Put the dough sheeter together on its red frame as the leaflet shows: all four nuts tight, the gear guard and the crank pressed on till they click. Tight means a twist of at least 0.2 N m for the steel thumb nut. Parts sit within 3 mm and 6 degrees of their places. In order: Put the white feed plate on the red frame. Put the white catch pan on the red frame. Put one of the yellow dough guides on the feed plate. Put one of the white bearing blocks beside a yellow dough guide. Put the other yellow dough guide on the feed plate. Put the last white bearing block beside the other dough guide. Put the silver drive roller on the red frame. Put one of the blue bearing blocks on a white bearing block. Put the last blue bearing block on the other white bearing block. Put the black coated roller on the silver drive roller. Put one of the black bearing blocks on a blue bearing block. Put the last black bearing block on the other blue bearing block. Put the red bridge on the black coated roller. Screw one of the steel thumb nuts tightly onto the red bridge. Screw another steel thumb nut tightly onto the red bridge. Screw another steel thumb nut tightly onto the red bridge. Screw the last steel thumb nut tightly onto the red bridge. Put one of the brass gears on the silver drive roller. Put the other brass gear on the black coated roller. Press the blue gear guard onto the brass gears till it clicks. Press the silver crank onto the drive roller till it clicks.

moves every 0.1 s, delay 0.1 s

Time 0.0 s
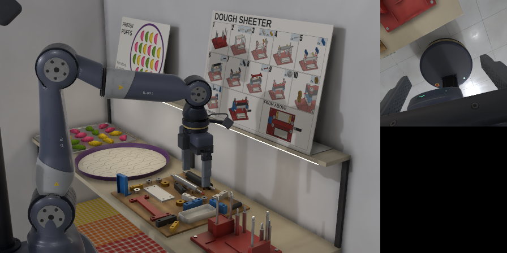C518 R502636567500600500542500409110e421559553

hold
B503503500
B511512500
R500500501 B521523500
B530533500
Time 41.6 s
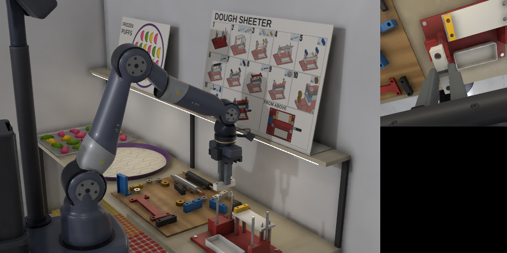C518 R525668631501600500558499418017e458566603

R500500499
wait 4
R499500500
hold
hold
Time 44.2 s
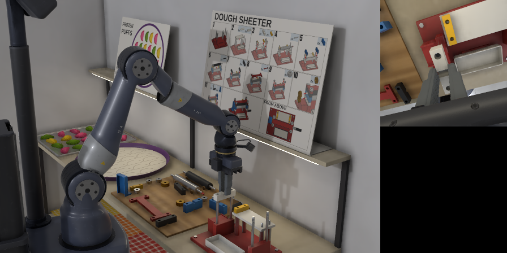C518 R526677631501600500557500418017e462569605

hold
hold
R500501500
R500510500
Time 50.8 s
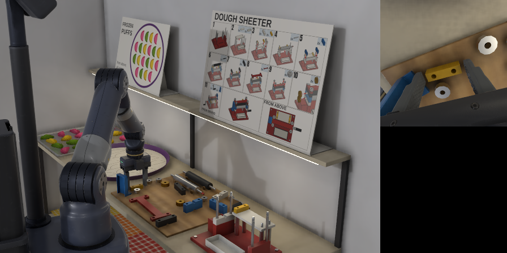C518 R444712721500600500586500550058e434594661

hold
hold
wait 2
R500488499
R502475497
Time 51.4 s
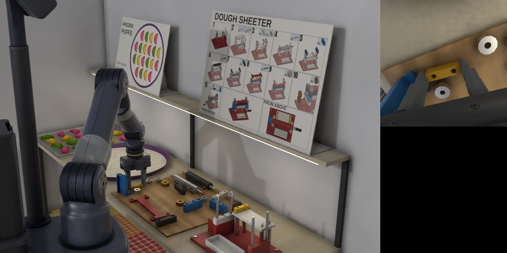C518 R444712721500600500586500550051e434594661

R509463489
R518457480500499500500
R528458472
R533465466
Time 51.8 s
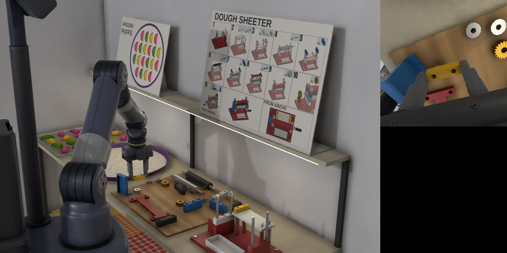C518 R448698716500600501586499551051e435585652

R537470462499499500500
R539474459
R540479458
R540482458500499500500
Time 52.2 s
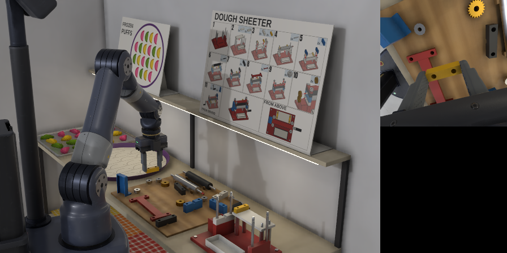C518 R464685701500600501585500552051e441574638

R541483457
R541485457
R542487456499499499500
R543489457
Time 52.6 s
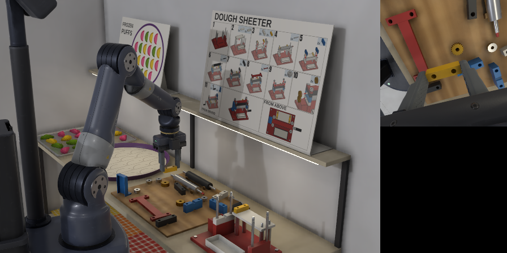C518 R484677680500600501585500553051e446568622

R542490457
R542491457
R542493456499499500500
R544494456
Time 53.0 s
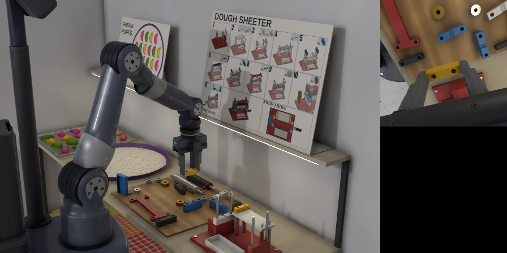C518 R500673664500600500584500554051e450567616

R542495457
R543496456500499499500
R543498456
R543500457
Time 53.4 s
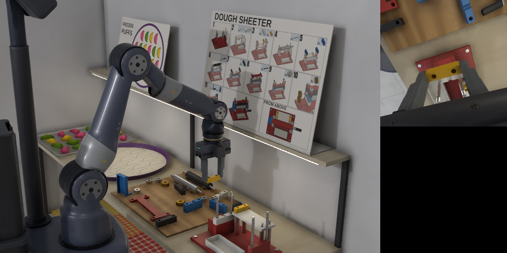C518 R521671643500600500583500555051e459568608

R543502456
R543503456499499499500
R543506456
R542510458500499500500
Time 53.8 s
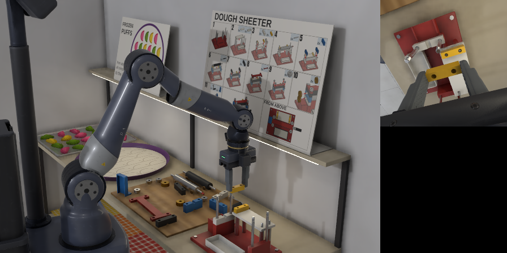C518 R537672627501600500583500556051e467571604

R537515462500499500500
R530518469
R520518480
R510516489
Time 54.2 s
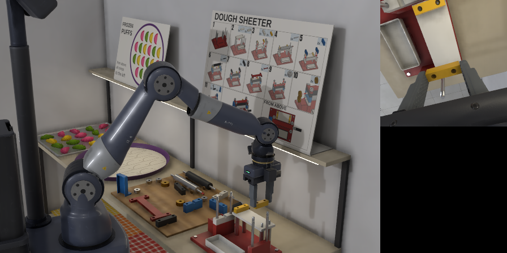C518 R554678611500600500582500557051e480579598

R503509497
hold
hold
hold
